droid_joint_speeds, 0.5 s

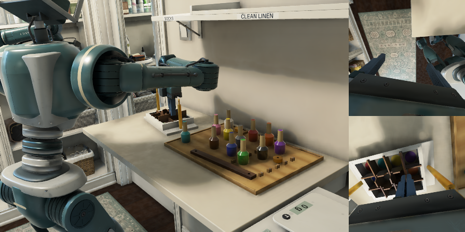R joints 80 34 -83 95 -98 92 91, 481 -136 63, 0 0 -100, -52 -85 0, 2. L joints 145 74 -119 134 -63 98 -162, 289 282 231, 0 0 -100, -64 -77 0, 110. Torso joints 404. Base. Camera -594 -876 483, 78 53 -32, 54 -84 -8

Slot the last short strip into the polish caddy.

[-0.04, 0.00, -0.02, -0.01, -0.04, -0.04, 0.00, 1.00, 0.00, 0.00, 0.00, 0.00, 0.00, 0.00, 0.00, 0.00, 0.000, 0.000, 0.000, 0.000]
